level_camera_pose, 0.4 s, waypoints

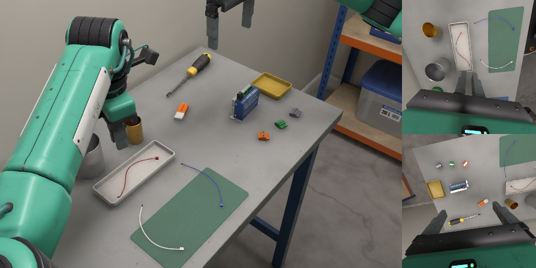R 63 428 767, 0 100 0, -65 0 -76, 110. L -155 513 522, 0 100 1, 55 1 -84, 14. Camera 672, 0 69 72, 100 0 0
R516607442500600500435500424110 L461628380500600501555501416014

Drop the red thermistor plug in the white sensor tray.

L459626377500600501555500416014
